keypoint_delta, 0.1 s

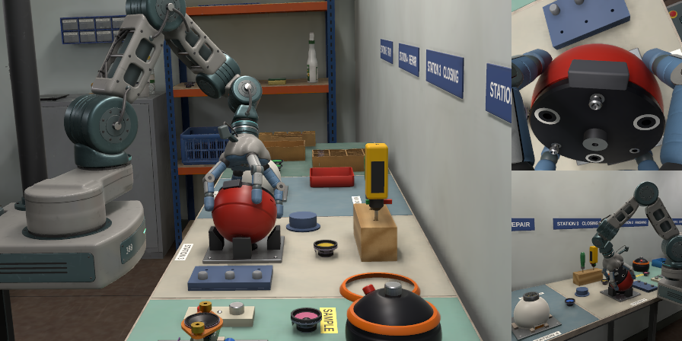R -37 373 1425, -3 84 -55, -35 50 79, 129, tips 0 -74 158, 75 0 158, 0 74 158, -73 0 158. Base. Camera 467, -1 20 98, 100 4 0

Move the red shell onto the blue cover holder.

R499489493477520516524498511t500510501i483500501m500483501r518500501 B500500500
